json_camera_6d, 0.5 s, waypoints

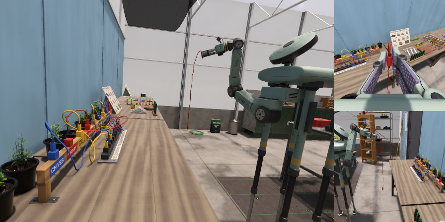R 279 -434 1294, -92 19 34, 32 -13 94, 12. Base. Camera 1174, 8 -98 -16
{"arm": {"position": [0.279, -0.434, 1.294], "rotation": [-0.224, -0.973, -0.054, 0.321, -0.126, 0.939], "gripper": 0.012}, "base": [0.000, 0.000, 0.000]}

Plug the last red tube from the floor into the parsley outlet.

{"arm": {"position": [0.284, -0.483, 1.287], "rotation": [-0.215, -0.975, -0.057, 0.319, -0.125, 0.939], "gripper": 0.000}, "base": [0.000, 0.000, 0.000]}
